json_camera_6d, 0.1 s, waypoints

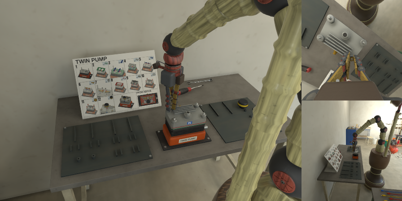R 83 22 1013, 0 81 59, -61 46 -64, 12. Base. Camera 1582, 0 -81 -59
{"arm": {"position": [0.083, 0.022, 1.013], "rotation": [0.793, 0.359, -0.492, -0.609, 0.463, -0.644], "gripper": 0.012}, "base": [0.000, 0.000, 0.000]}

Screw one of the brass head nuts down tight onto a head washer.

{"arm": {"position": [0.084, 0.022, 1.013], "rotation": [0.844, 0.317, -0.433, -0.537, 0.493, -0.684], "gripper": 0.022}, "base": [0.000, 0.000, 0.000]}
